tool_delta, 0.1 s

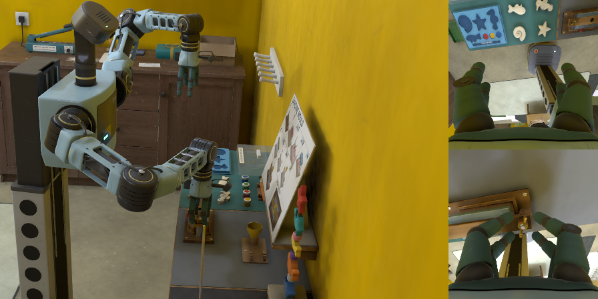R -16 925 1608, 0 100 0, -15 0 -99, 29, tips 18 -22 131, 19 23 131, -19 23 131, -19 -22 131. L -85 640 1997, 0 100 0, -12 0 -99, 112, tips 19 66 131, 19 -66 131, -19 -66 131, -19 66 131. Base. Camera 1011, 3 40 92, 100 -6 0

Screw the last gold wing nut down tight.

R500500499500500518499t500500500i500500500m500499500r500500500 L500500500 B500500500
